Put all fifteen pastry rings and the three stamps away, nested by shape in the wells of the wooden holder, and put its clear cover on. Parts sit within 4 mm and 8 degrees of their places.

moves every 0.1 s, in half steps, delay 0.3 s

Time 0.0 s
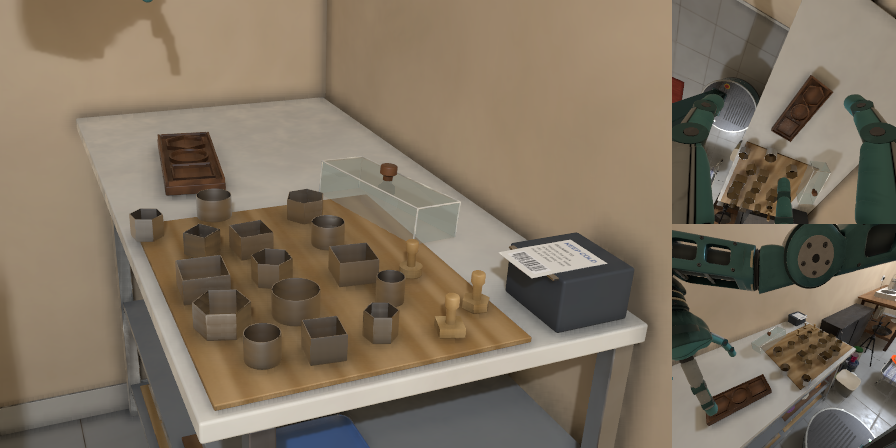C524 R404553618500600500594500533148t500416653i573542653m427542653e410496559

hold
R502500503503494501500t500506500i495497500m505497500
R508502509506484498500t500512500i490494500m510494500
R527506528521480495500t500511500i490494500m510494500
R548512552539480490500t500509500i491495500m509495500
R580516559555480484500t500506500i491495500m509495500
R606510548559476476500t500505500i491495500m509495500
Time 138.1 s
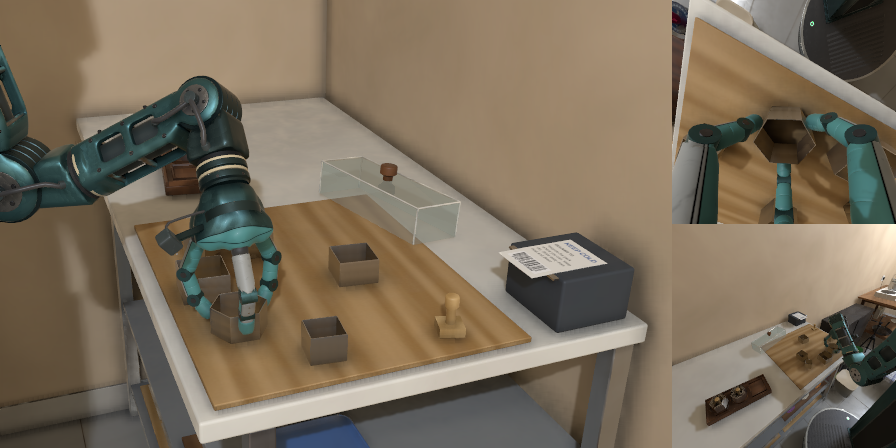C524 R475625469506600497464505593060t500463653i533519653m466520653e403593489

R500494500
R500482500
R500466500
R500452500
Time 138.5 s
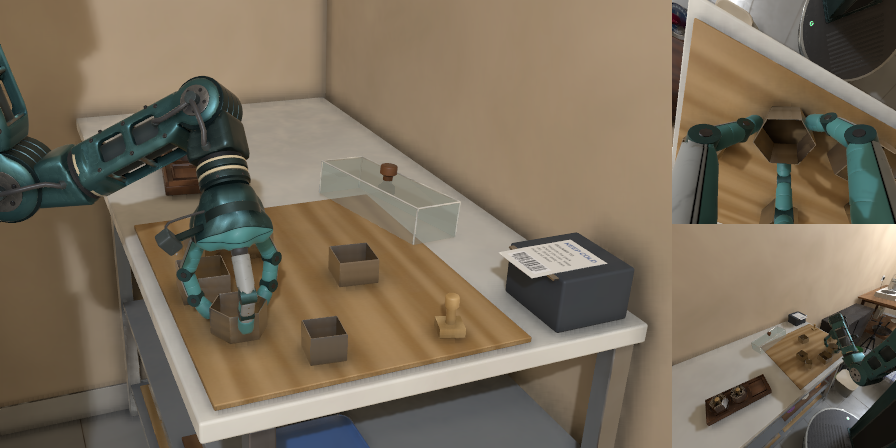C524 R475625469506600497465505594058t500464652i533519652m467519652e403593489

R500446500
R500454500
R500466500
R500482500
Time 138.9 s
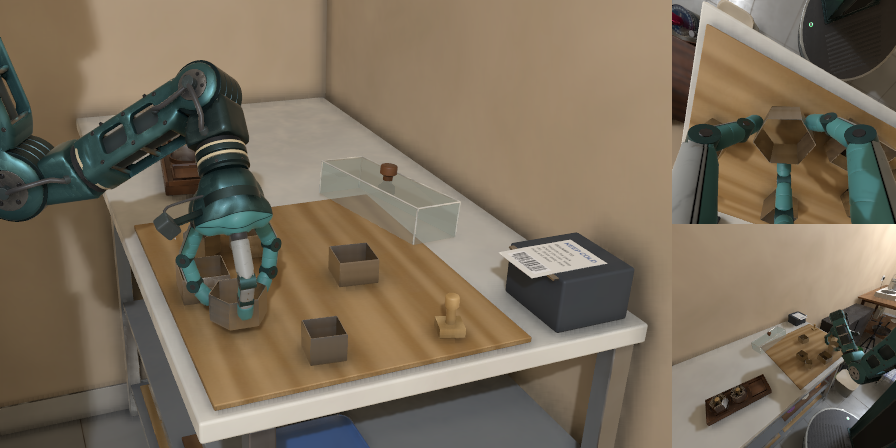C524 R475619469506600497465505594058t500464652i533519652m467519652e406592489

hold
hold
hold
R509482513500494500500
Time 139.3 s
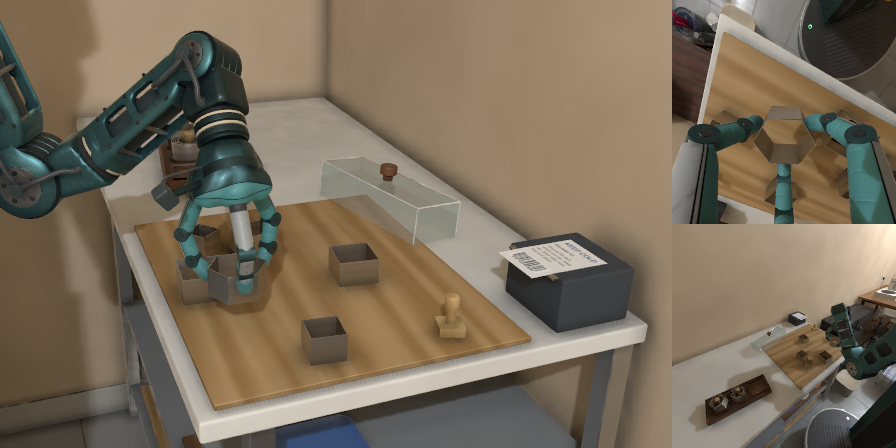C524 R475612469506600497465505594058t500464652i533519652m467519652e409591489

R519466531500488500500
R534462557500482500500
R543472580500478500500
R547484596500474500500
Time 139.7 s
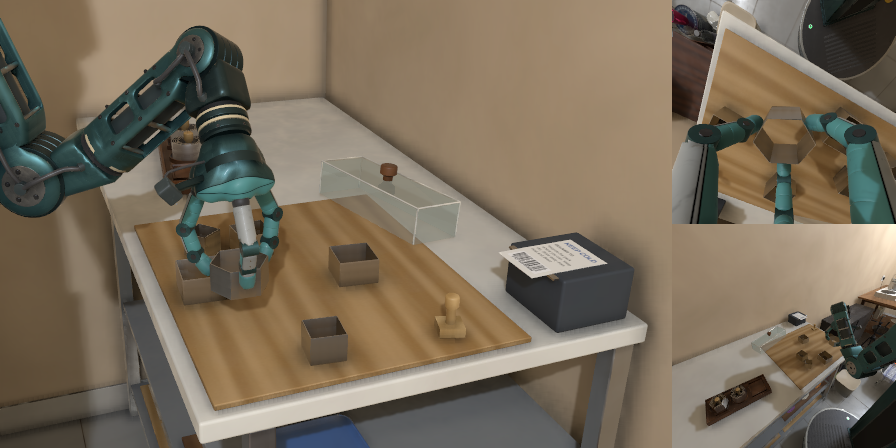C524 R476609471506600497463505593058t500464652i533519652m467519652e410591489

R543494601500474500500
R537498606502474499500
R531500608502474499500
R525500609502474499500
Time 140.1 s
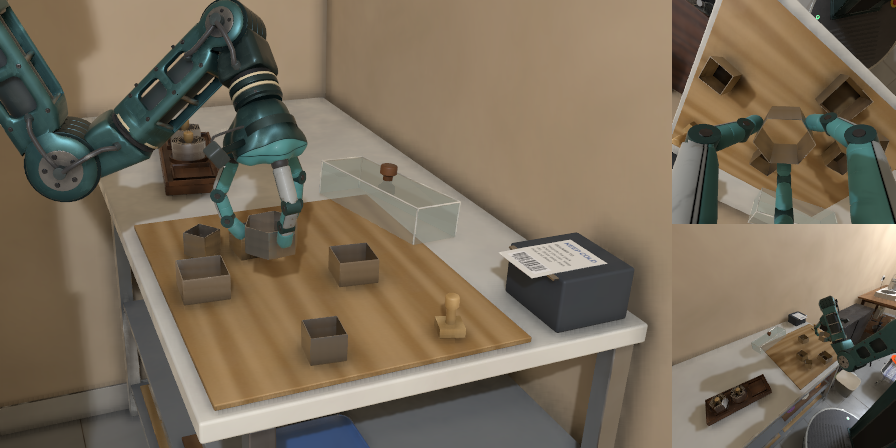C524 R485604488507600498448505585058t500464652i533519652m467519652e418588495

R520500610502474499500
R513498610502474499500
R507500612500474500500
R499500610501474502500
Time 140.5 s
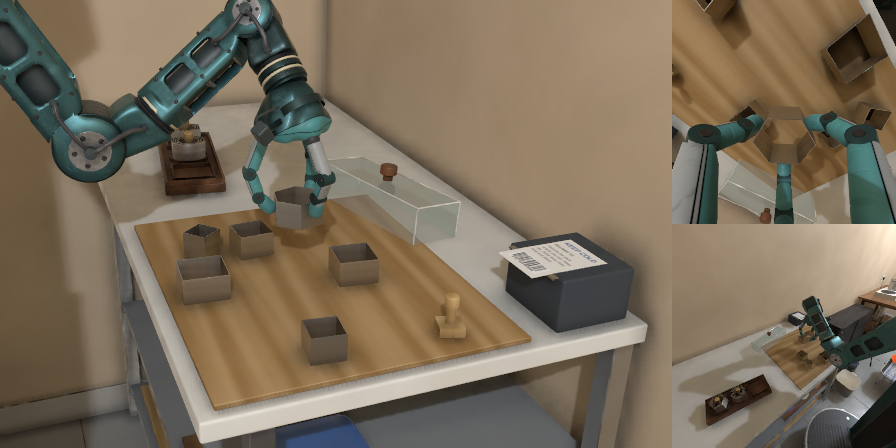C524 R491605510507600499433505574058t500464652i533519652m467519652e423584503

R494498611503474501500
R489498610502474499500
R484498611502476499500
R476500609502476499500
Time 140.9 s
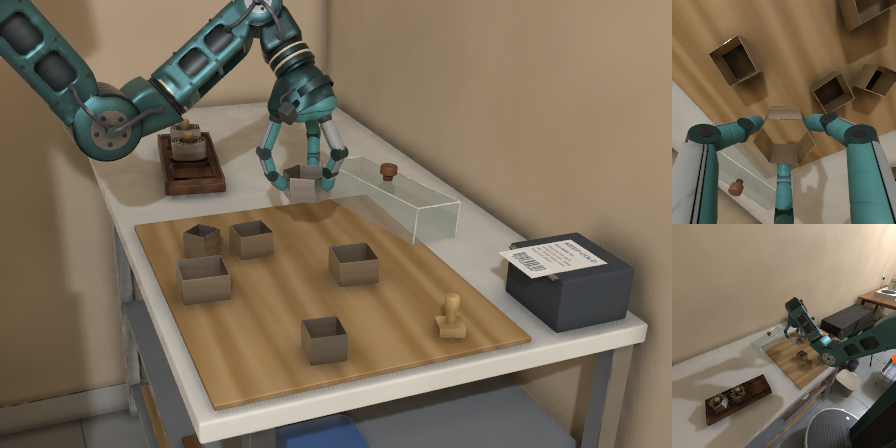C524 R492605533506600500420505560058t500464652i533519652m467519652e425581513

R472500607502476499500
R466500606500476500500
R461498605501476502500
R457498603503476501500
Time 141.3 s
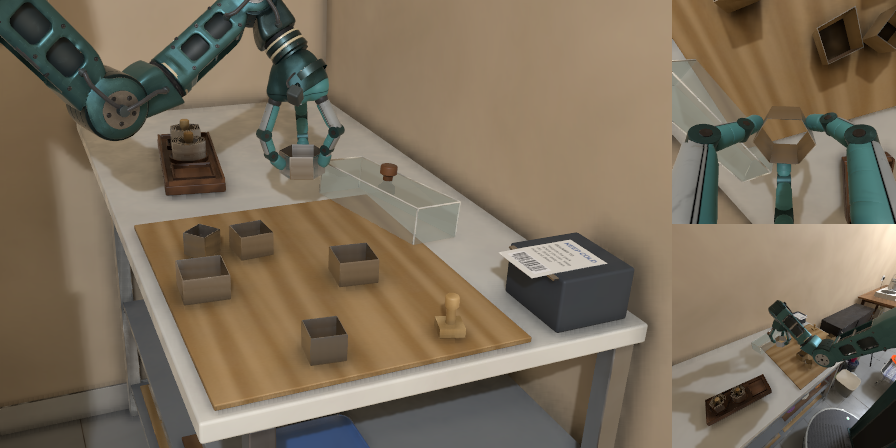C524 R488605556507600502411505545058t500464652i533519652m467519652e424577523

R453500601502476499500
R446500598502476499500
R442498596501476502500
R438500594501476502500
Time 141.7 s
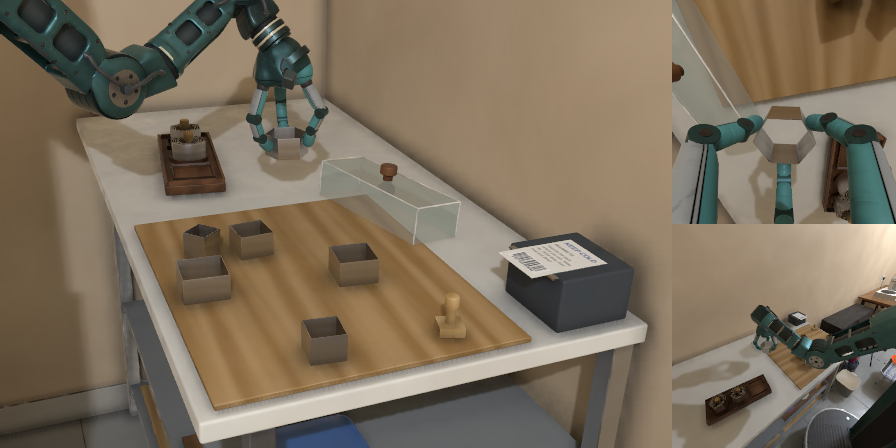C524 R480605578506600503405505529058t500464652i533519652m467519652e421573533

R436498590502476499500
R431500587502476499500
R427498584501478502500
R423498582501478502500
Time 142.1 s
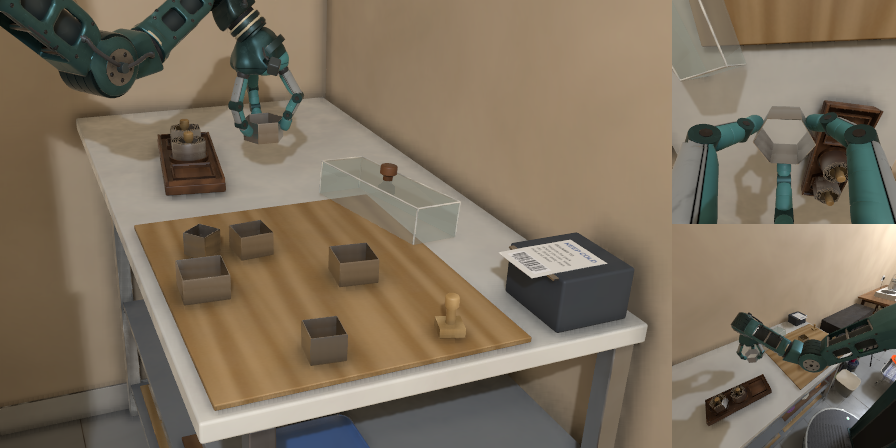C524 R468605598505600504401505512058t500464652i533519652m467519652e416568543

R420498577500478500500
R416500572502478499500
R415498571503478501500
R416500565501478502500
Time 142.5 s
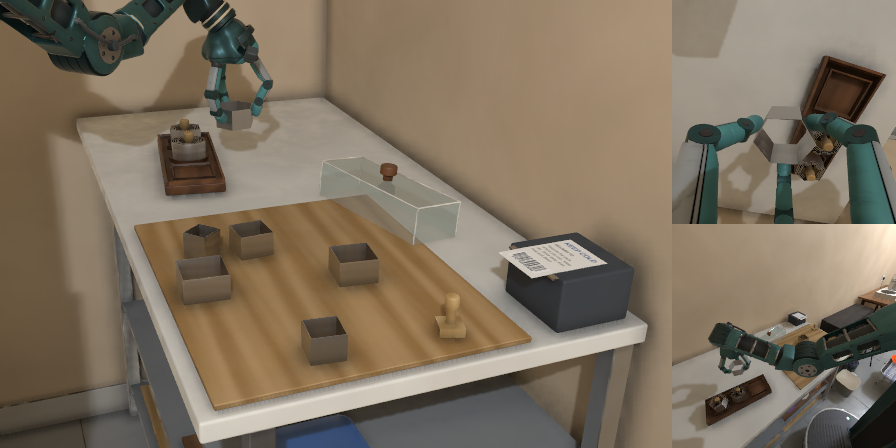C524 R453605616504600505400505496058t500464652i533519652m467519652e410563551

R421502557501480502500
R438506540500484500500
R459510526502490499500
R482508513
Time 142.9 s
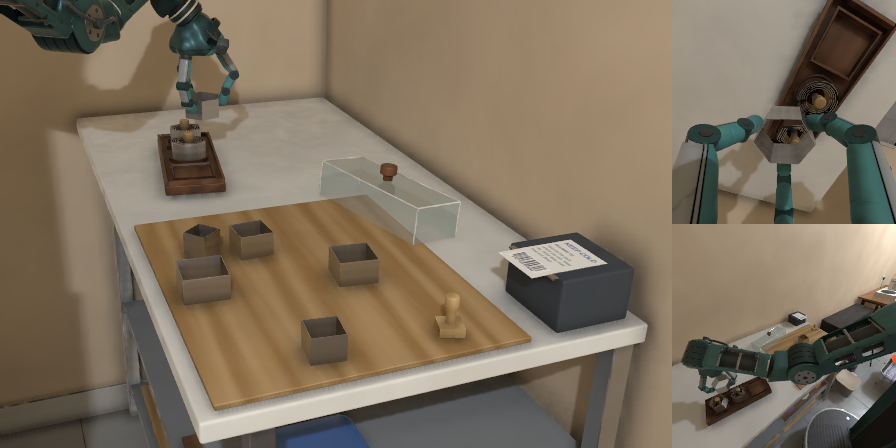C524 R435605630504600505402505480058t500464652i533519652m467519652e402557559

R493504505501498502500i492495498m508494498
hold
hold
hold
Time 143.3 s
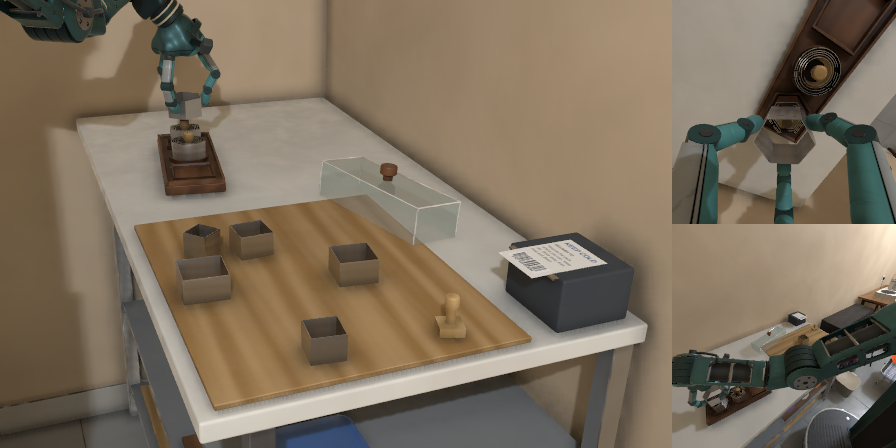C524 R428607635504600506403505474058t500464652i533519652m467519652e397554562

hold
R499514498500498500500
R499530498500496500500
R499540498
R500538500
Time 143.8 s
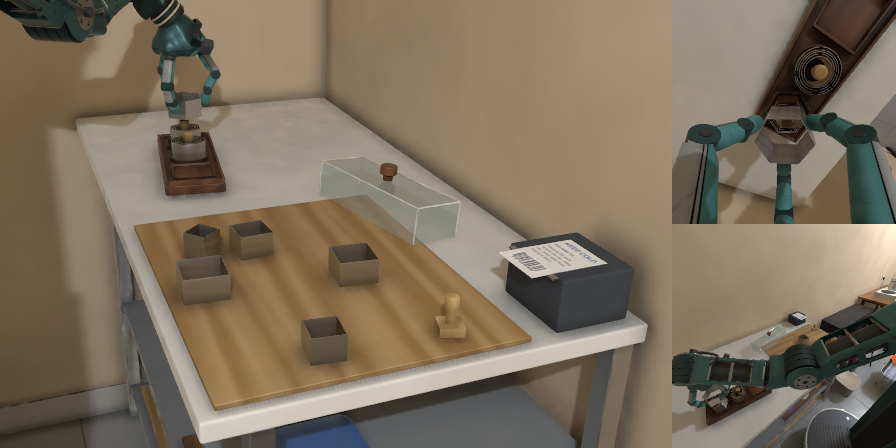C524 R428607635503600506404505474058t500464652i532519652m467519652e397554562

R499538498
R499538498
R500536500
R500530500
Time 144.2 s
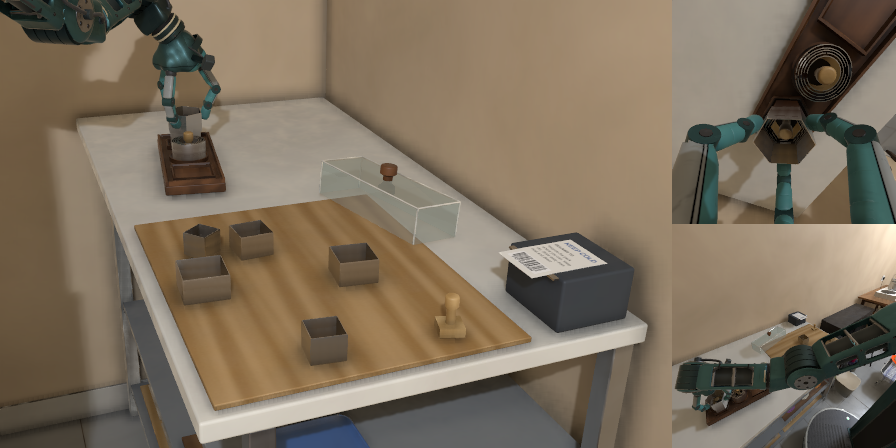C524 R427615635503600506404504472058t500464652i532519652m467519652e397554562

R500518500
R500508500
hold
R500502500
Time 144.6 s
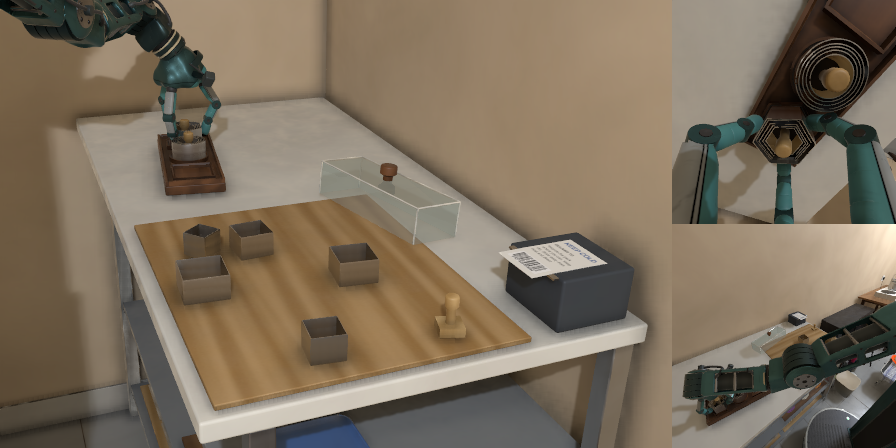C524 R427622635503600506404504472058t500464652i532519652m467519652e397553562

hold
Ri492495497m508494497
Rt500504499i494496498m506496498
R500504500t500501500i498499500m502498500
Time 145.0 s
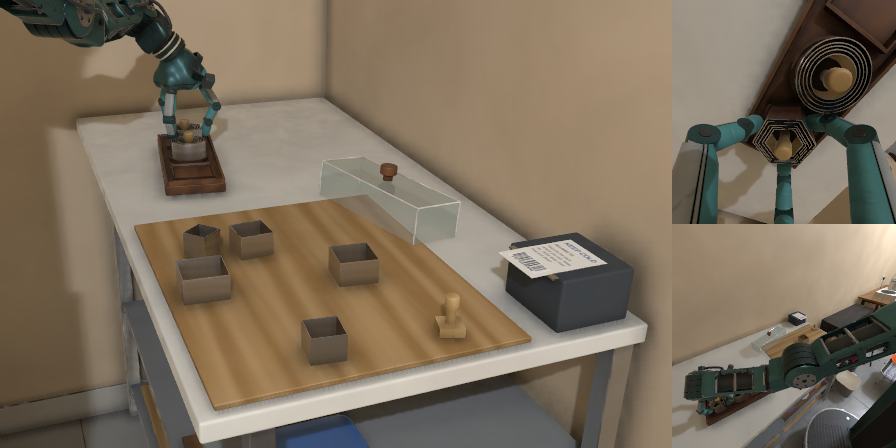C524 R427622635503600506404505472058t500464652i532519652m467519652e397552563

Rt500499500i501500500m499500500
Rt500499500i501501500m499501500
R500498500t500498500i502501500m498501500
R500478500t500498500i502501500m498501500
R500456500t500496500i504502500m497502500
R500446500t500496500
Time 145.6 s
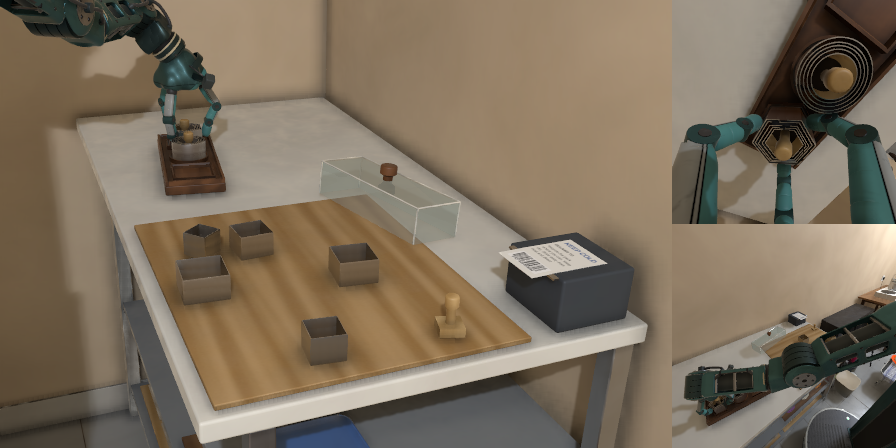C524 R427622635503600506404505472061t500462652i533519652m466520652e397552563

R500450500
R499470498
R500488500
hold
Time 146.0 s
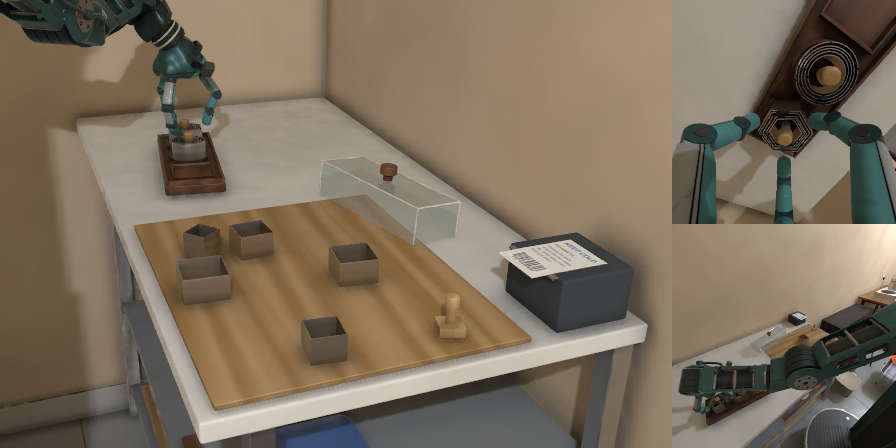C524 R427615635503600506404505472067t500458652i536521652m463521652e397554561

hold
R500498500
R500498500
hold
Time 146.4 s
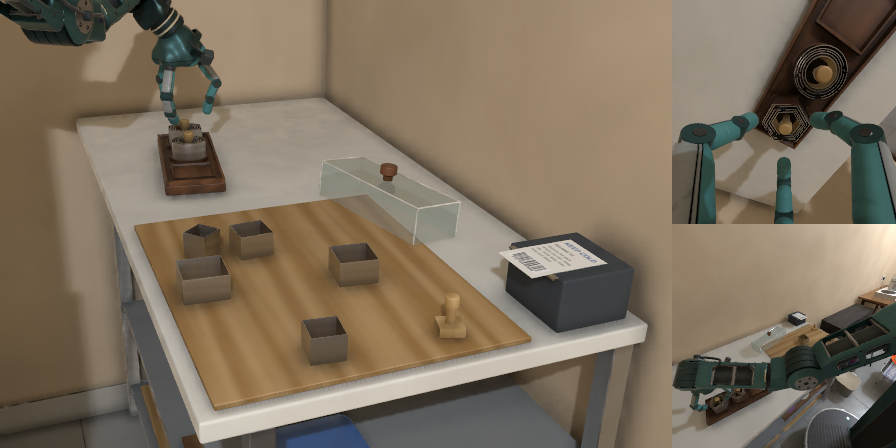C524 R427611635503600506404504472069t500457652i537522652m463521652e397555561

hold
R517486496500502500500t500505500i496497500m505497500
R538472488498504501500t500511500i491495500m510495500
R567468478498506501500t500512500i490494500m510494500
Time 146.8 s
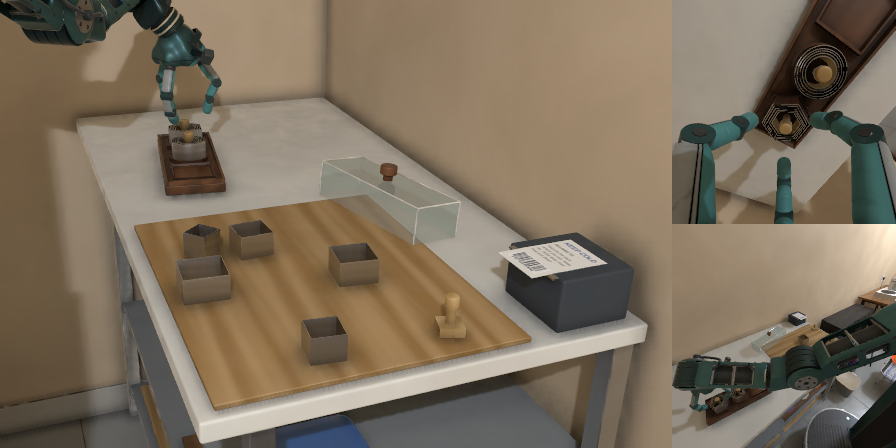C524 R427611635503600506404504472069t500457652i537522652m463522652e397555561

R590476469500508500500t500512500i490494500m510494500
R602488461500508500500t500510500i490494500m510494500
R604496457497508499500t500502499i498499499m503498499
R602498454497510499500t500505498i493496497m507496497
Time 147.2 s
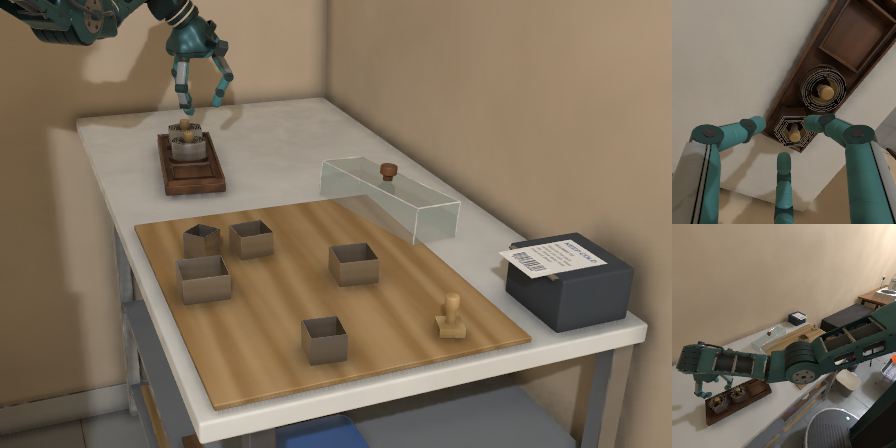C524 R437606632503600505403504475049t500468652i529517652m471517652e401554561

R600498451500510500500t500502500i497499500m502499500
R598500444500508500500t500502500i498499500m502499500
R596500441500508500500t500503499i496498499m504497499
R593500438500510500500t500500501i499500501m500500501
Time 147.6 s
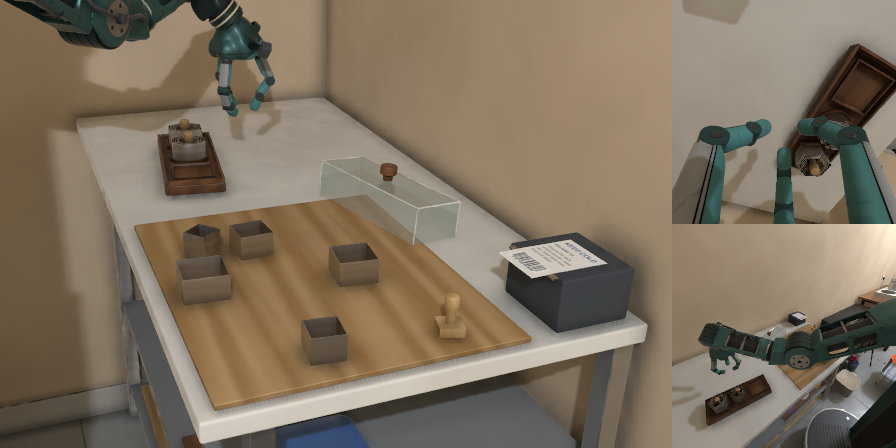C524 R458605623503600504402504482033t500475651i522513651m479512651e412554557

R591500435499510498500t500501500i499499500m501499500
R589500431497510499500t500498502i502501502m498501502
R585498429498508501500t500501500i499499500m502499500
R582498426500508500500t500504499i495497498m506497498
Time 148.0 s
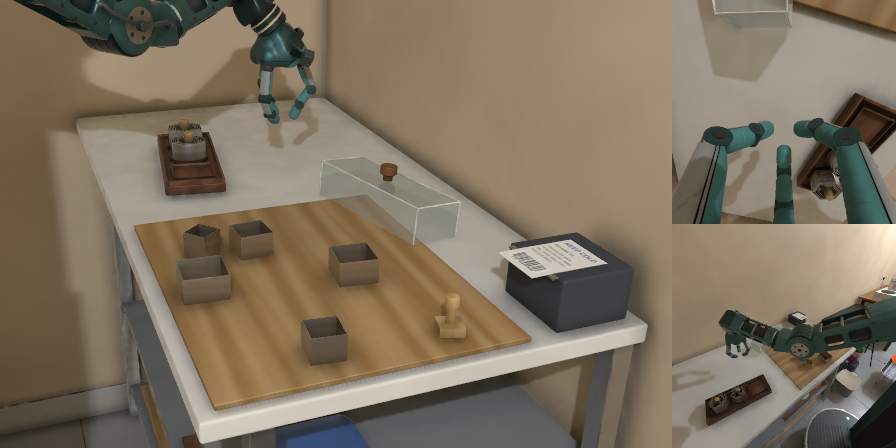C524 R478605610503600504401503488028t500477652i519511651m481511651e422555551

R581500420500510500500t500501500i500500501m499500500
R577500418500510500500t500499501
R576498416497510499500
R569500413497508499500i501501500
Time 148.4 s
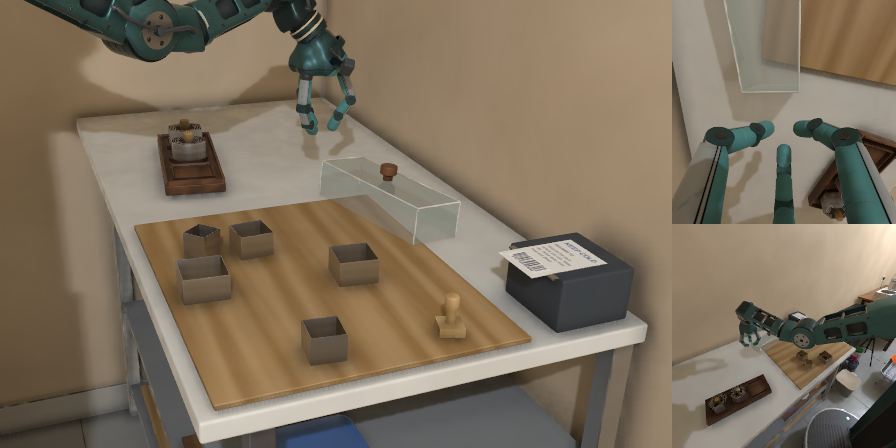C524 R496605595502600503400503494024t500479652i518510651m483510651e431555544

R567500410500508500500
R563502408500510500500
R562498406500510500500
R556498405498508501500
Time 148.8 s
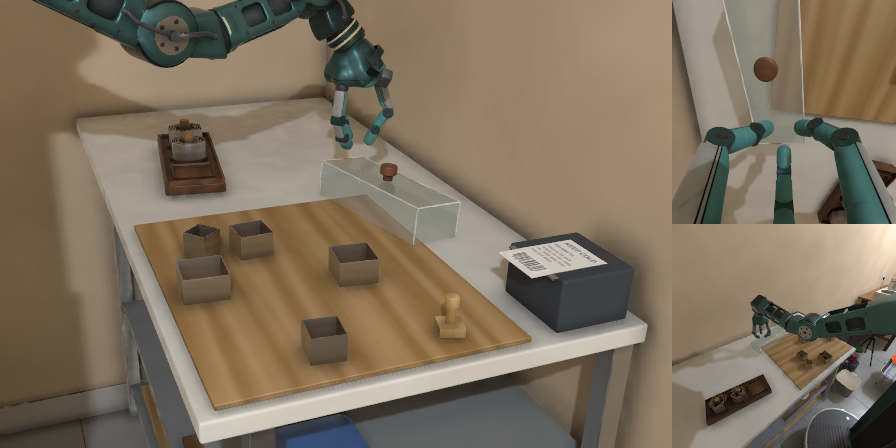C524 R511605577502600502400502501029t500477653i520511653m480511652e440555536

R553500400498508501500
R549500398499510498500
R546500398499510498500
R540500397498508501500
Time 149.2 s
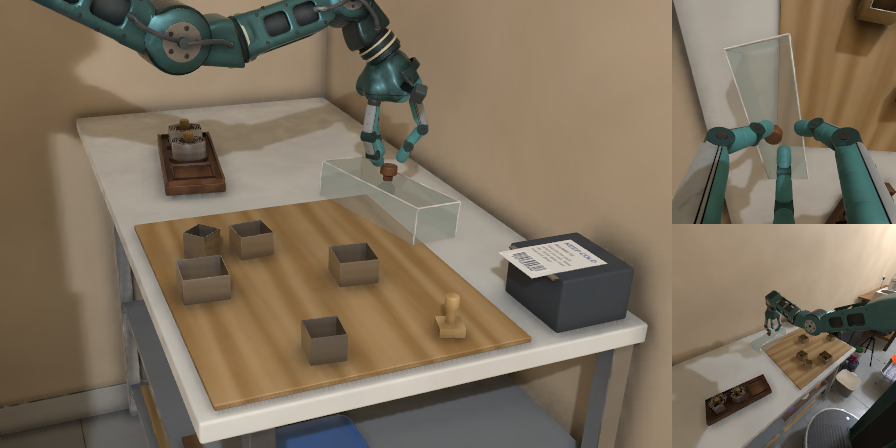C524 R523605557501600502400501507030t500477653i520511652m480512652e446555527

R536498395498508501500
R533500392500510500500
R530500392500510500500
R525500392498508501500
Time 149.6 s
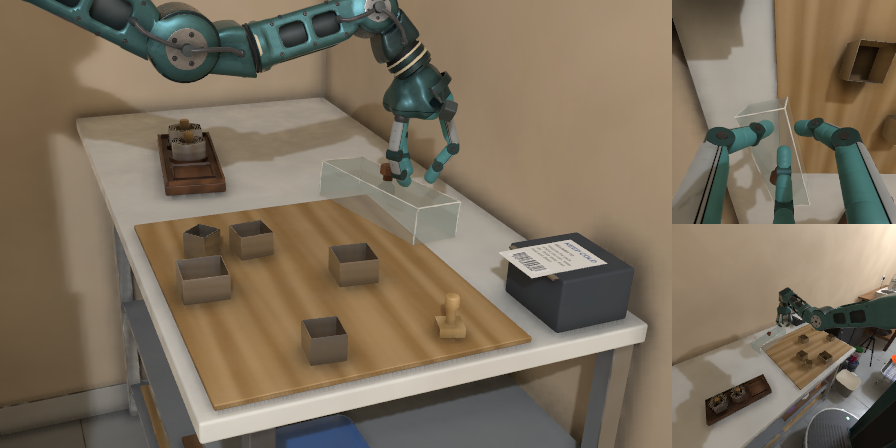C524 R532605536501600501401501514030t500477653i520511652m480512652e452555516

R521498390498508501500
R516498389500510500500
R513498389499510498500
R509500389498508501500
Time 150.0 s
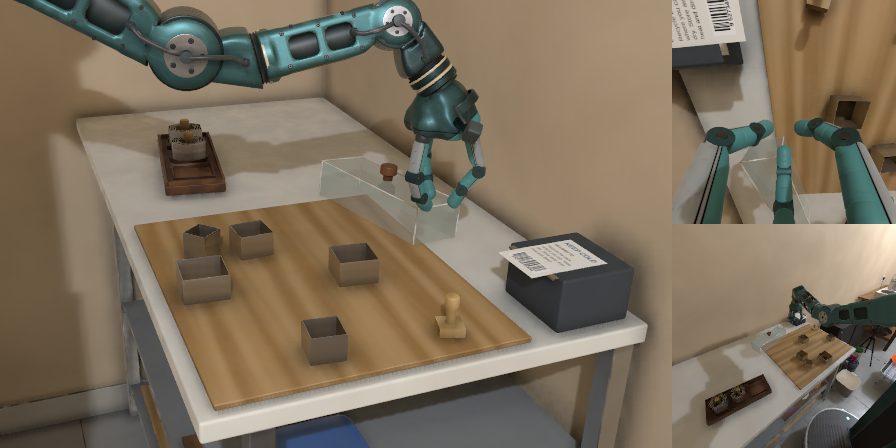C524 R538605513501600501402500520030t500477653i520511652m480512652e455554505

R504502390498508501500
R500510395500508500500
R497522405498508501500
R497530432498506501500
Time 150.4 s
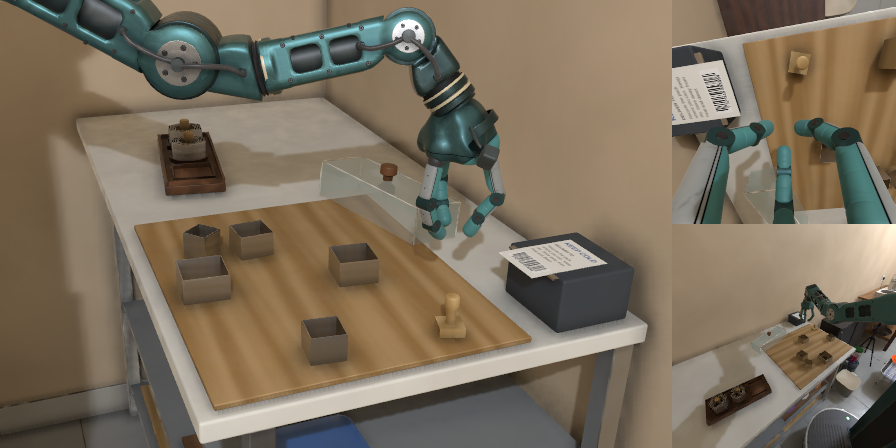C524 R540605490500600500404500527030t500477653i520512652m480512652e457554494

R498530458499504498500
R497524482
hold
R500502500
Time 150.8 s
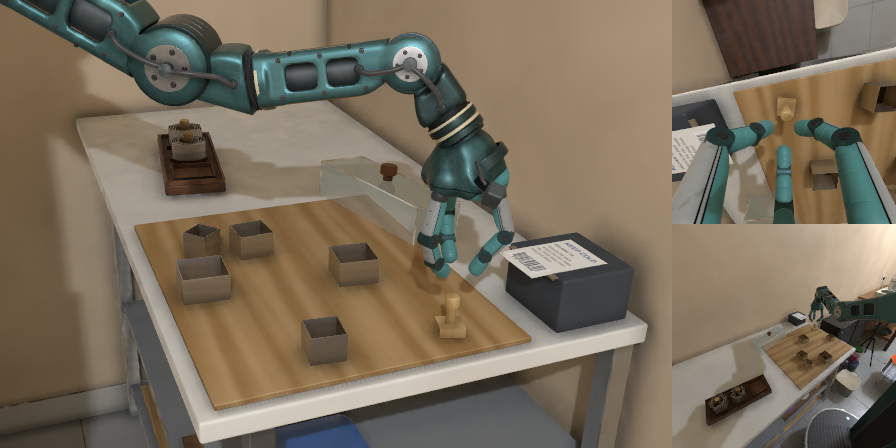C524 R540609473500600500405500531030t500477653i520512652m480512652e458553484

R500500500
hold
hold
hold
hold
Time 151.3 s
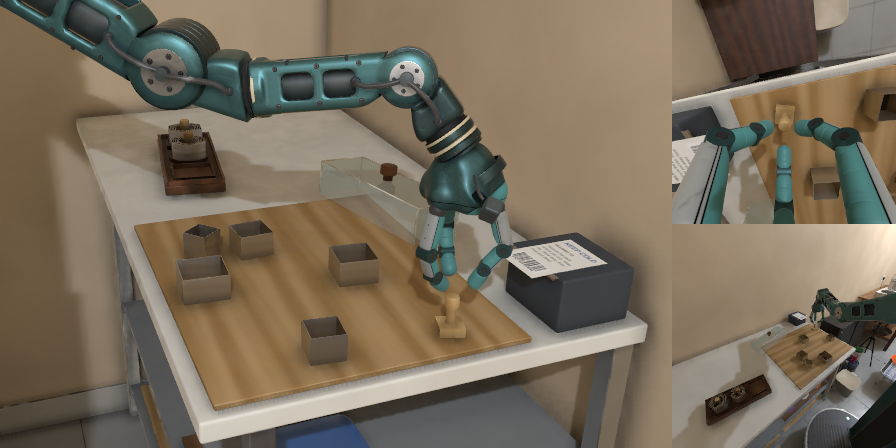C524 R540612471501600500405500532030t500477653i520512652m480512652e457554483

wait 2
R499522503499502503500t500506499i496498500m504498500
R498542504
R498542504t500505500i496498500m504498500
R498528501t500504500i496498500m504498500
R500512500t500504500i496498500m504498500
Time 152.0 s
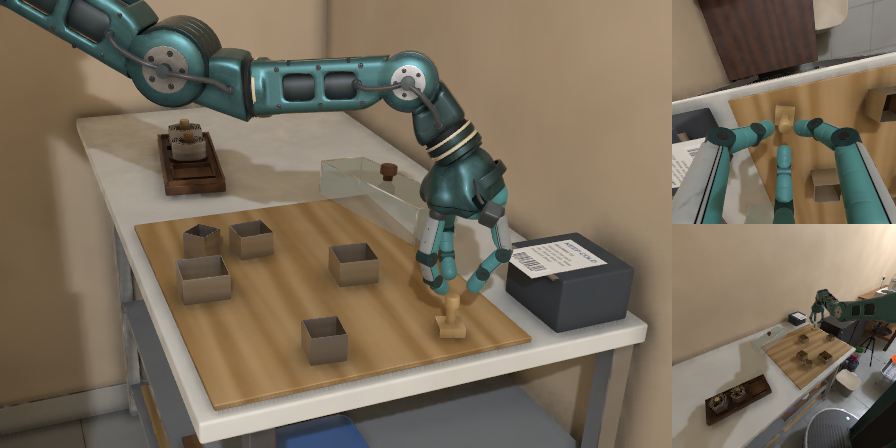C524 R540615471499600500405499533026t500480652i519511652m481511652e457553483

Rt500505500i496498500m504498500
Rt500504500i496498500m504498500
Rt500501499i497498498m503498498
Rt500504497i493496496m507496496
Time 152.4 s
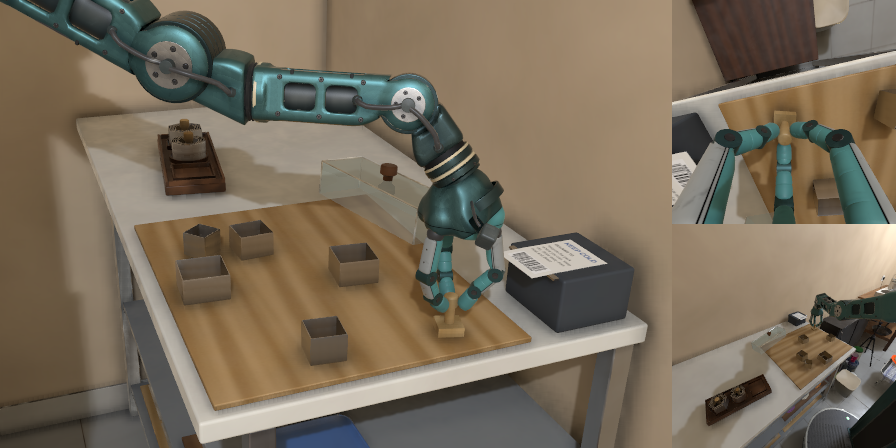C524 R539620472499600500405499533016t500485652i515508653m485508653e458552483

Rt500506497i491495495m509495495
R500494500t500506497i492496496m508496496
R500480500
R500466500
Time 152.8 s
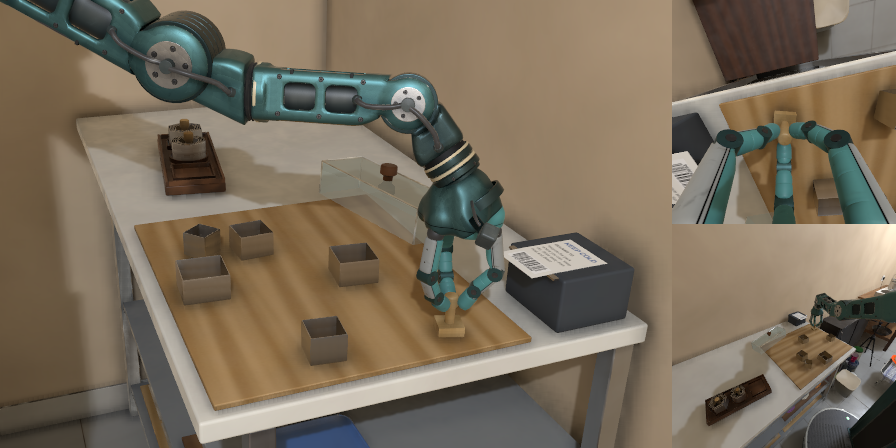C524 R539620472499600500405499533014t500486652i513508652m487508652e458552483

R498454501
R498448501
R500454500
R500466500
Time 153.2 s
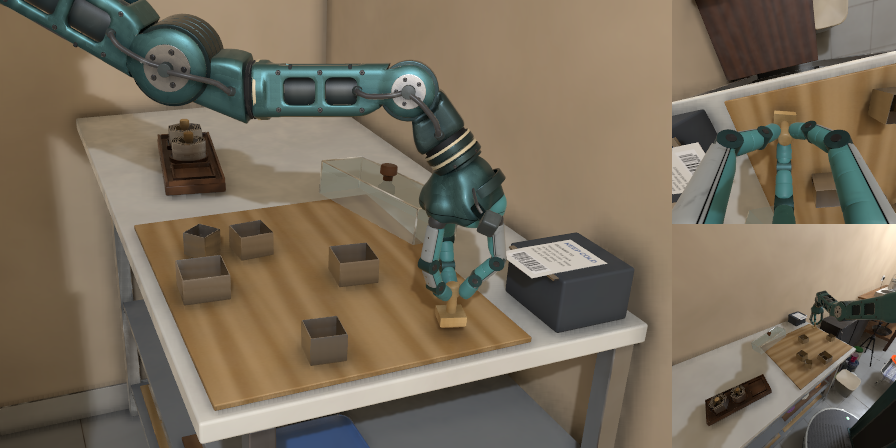C524 R540615472500600500405500533013t500487652i513508652m487508652e458553483

R500482500
hold
hold
R498484518
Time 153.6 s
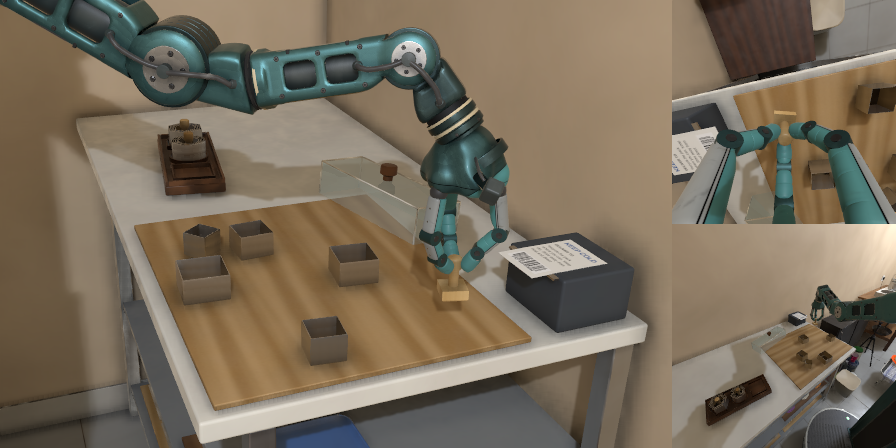C524 R539606472500600500405500533013t500487652i513508652m487508652e457553483

R496468539
R491456567500498500500
R485456588500496500500
R481466603
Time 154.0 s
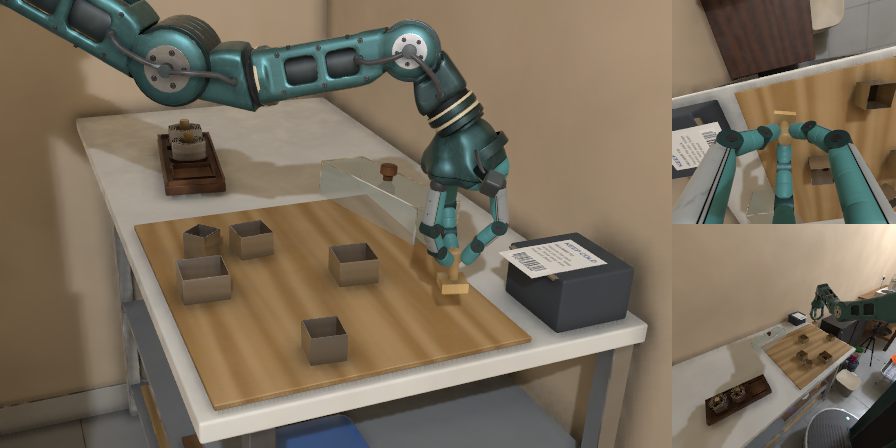C524 R539604474499600500405500533013t500487652i513508652m487508652e457553484

R477482608500498500500
R473494609501498502500
R467498608501496502500
R462500607
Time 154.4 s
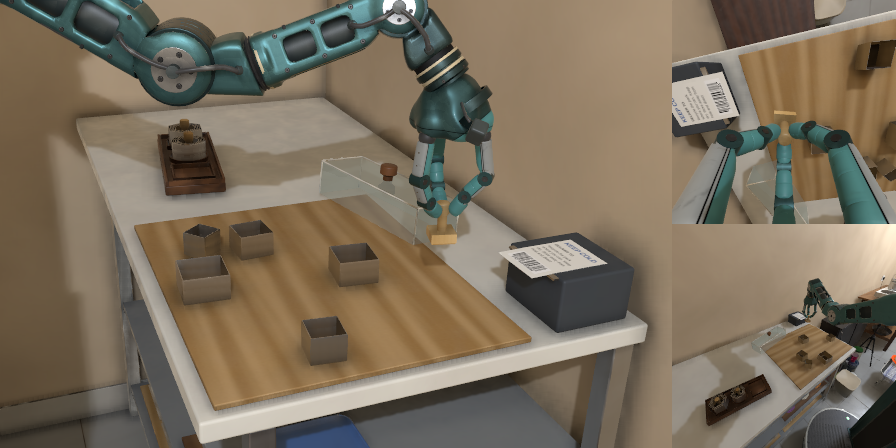C524 R536596492500600500405500531013t500487652i513508652m487508652e456555493

R459500606500498500500
R455500604500498500500
R451500602500496500500
R446500598
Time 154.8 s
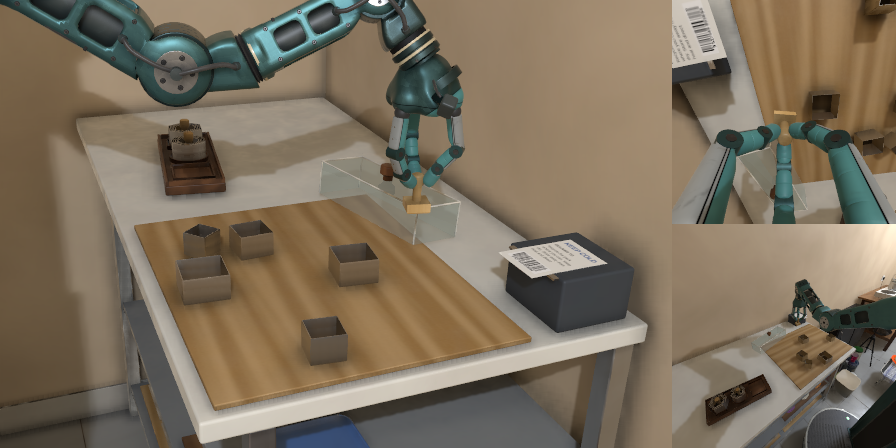C524 R530596515500600500404500529013t500487652i513508652m487508652e452559504

R442500596501496502500
R438500594
R436500593
R431500589500498500500
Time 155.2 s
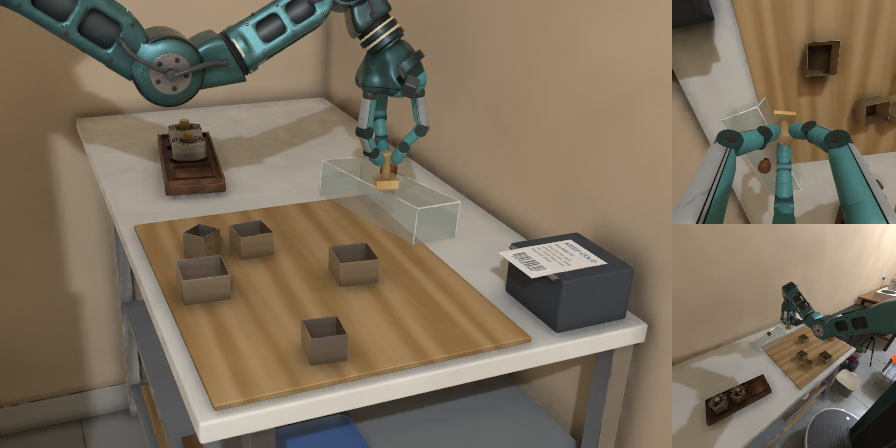C524 R519596536500600500404500527013t500487652i513508652m487508652e446562515

R428500586500496500500
R423500582
R418500579499496503500
R416498575
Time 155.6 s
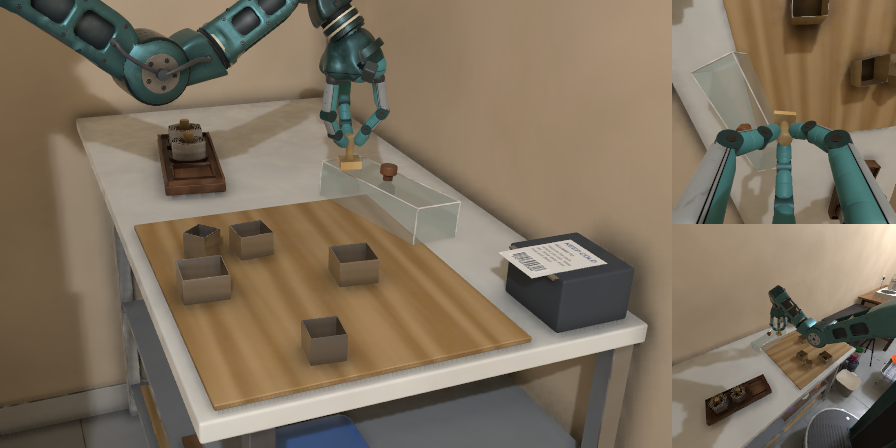C524 R505596555501600500403501525013t500487652i513508652m487508652e439565525

R414500572500496500500
R410500567
R405500563501496502500
R404500559
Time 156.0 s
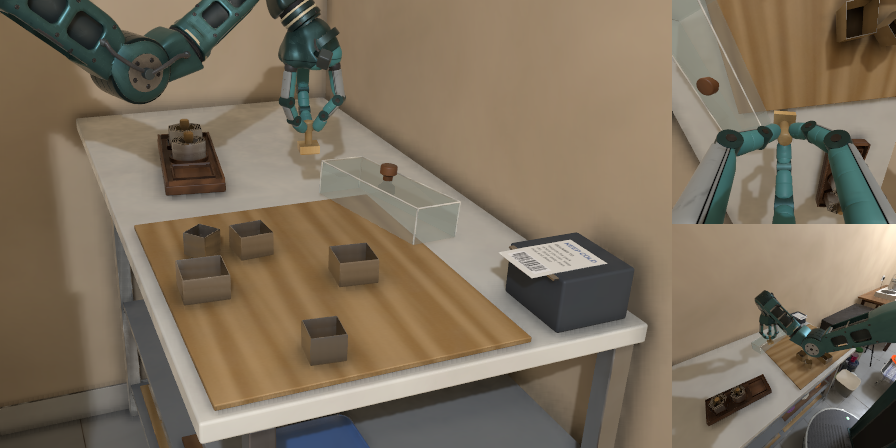C524 R489596571500600500403500523013t500487652i513508652m487508652e430567533

R402500556501496502500
R400500549
R397500544498496501500
R395504538
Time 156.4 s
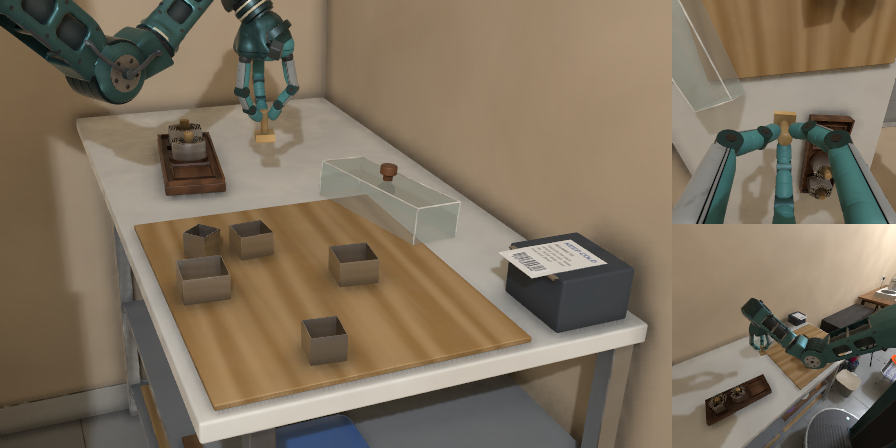C524 R469596584500600500402500521013t500487652i513508652m487508652e420569539

R399512533500498500500
R421540523501498502500
R452566511
R479570505499498503500
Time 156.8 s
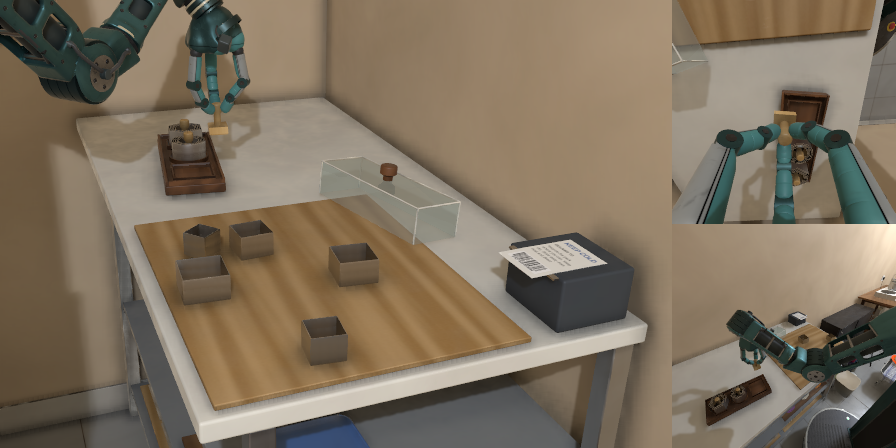C524 R448597593500600500402500519013t500487652i513508652m487508652e409571544

R496554501
R500530500
R500510500
R500502500
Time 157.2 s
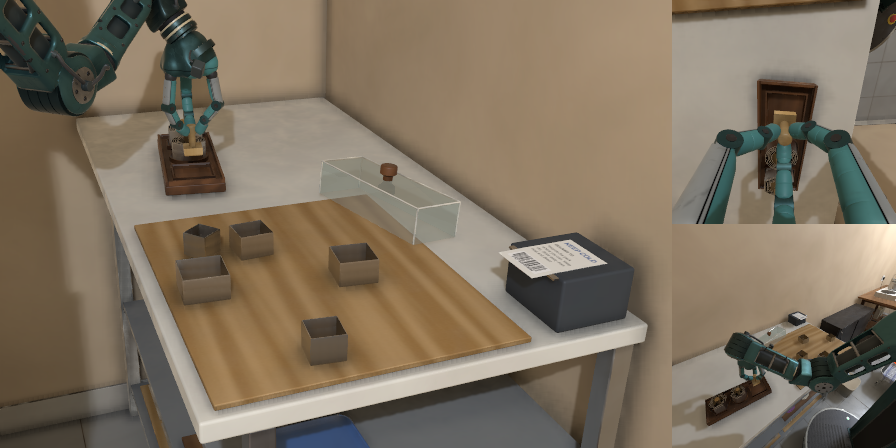C524 R438609596500600500402500517013t500487652i513508652m487508652e402575541

hold
hold
hold
hold
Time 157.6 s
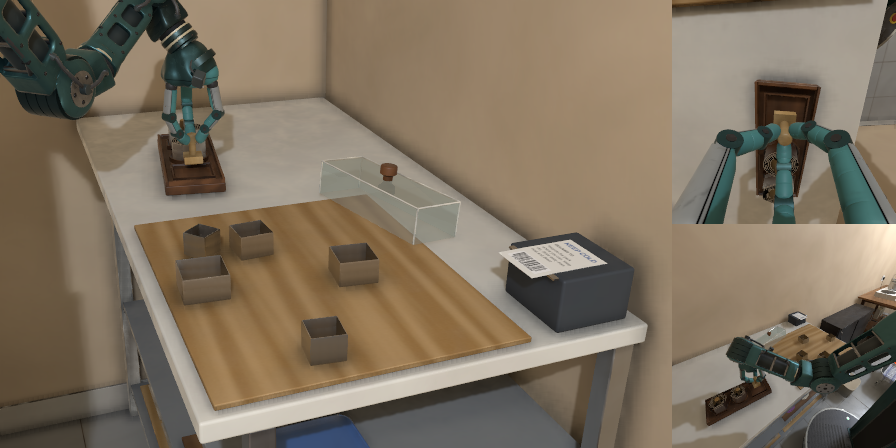C524 R438611596500600500401500517013t500487652i513508652m487508652e401576540

R500510500
R499520498498500501500
R499526498
R500524500
R500516500
R500508500
